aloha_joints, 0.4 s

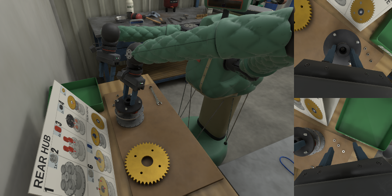R joints 88 39 -69 115 -98 94 45, 727 -71 159, 30 17 -94, 49 -87 0, 60. L joints -46 146 54 121 -82 66 92, 687 111 126, 29 8 -95, 25 -97 0, 43. Torso joints 514. Camera 882 673 616, -35 -69 -63, -88 47 -1
[-0.810, 2.545, 0.944, 2.110, -1.425, 1.160, 1.608, 0.39, 1.532, 0.684, -1.205, 2.014, -1.716, 1.646, 0.784, 0.55, 0.514]

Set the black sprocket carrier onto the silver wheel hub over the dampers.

[-0.813, 2.542, 0.952, 2.109, -1.424, 1.168, 1.607, 0.55, 1.534, 0.680, -1.205, 2.012, -1.715, 1.648, 0.785, 0.55, 0.512]
